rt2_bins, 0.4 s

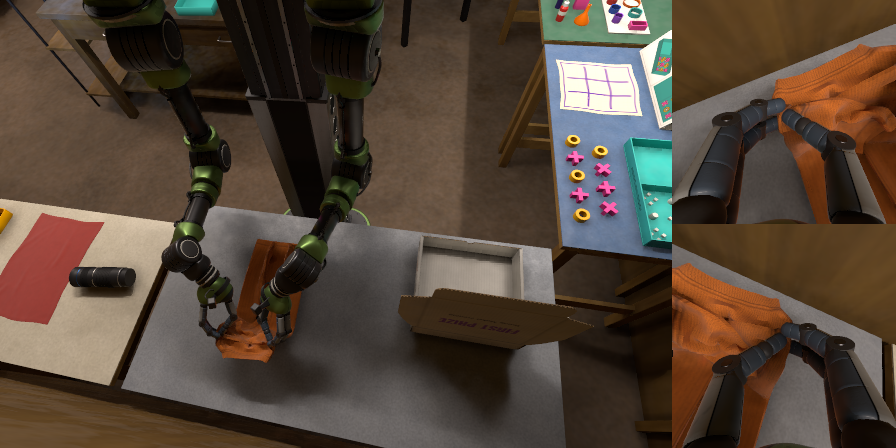R 585 -86 946, 76 8 -65, 35 -89 29, 0, tips 0 -6 143, 12 6 144, -12 9 146. L 584 61 945, 75 -8 -65, -35 -89 -29, 0, tips 0 6 143, 12 -7 145, -12 -9 146. Base. Camera 742 346 1943, -45 -15 -88, -15 98 -9

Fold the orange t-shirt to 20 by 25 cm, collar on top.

0 102 127 138 124 102 125 255 128 128 128 128 128 128 128 128 128 103 128 139 132 102 131 255 128 127 128 128 129 128 128 129 128 128 128 128
